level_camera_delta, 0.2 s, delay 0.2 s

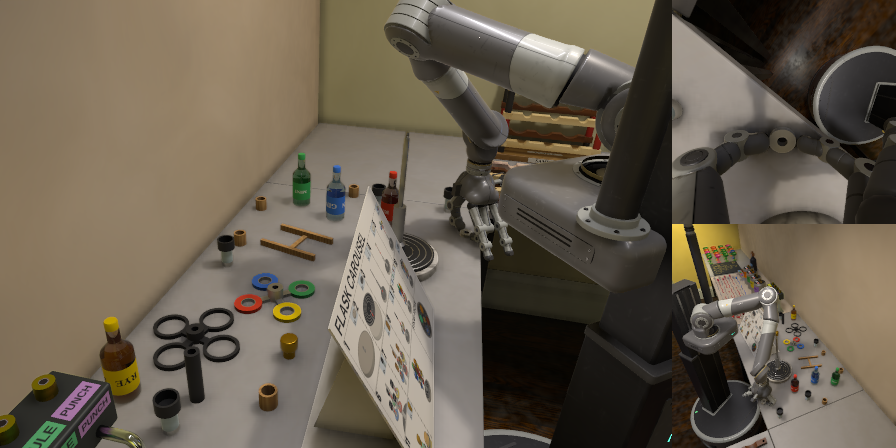R 363 656 1205, 0 100 1, 41 1 -91, 32, tips 0 -30 158, 30 124 157, 0 26 160, -30 124 157. Base. Camera 660, 2 47 88, 100 -3 0

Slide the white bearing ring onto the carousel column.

R500503500500500500479t500507497i500495504m500486495r500495504 B500500500
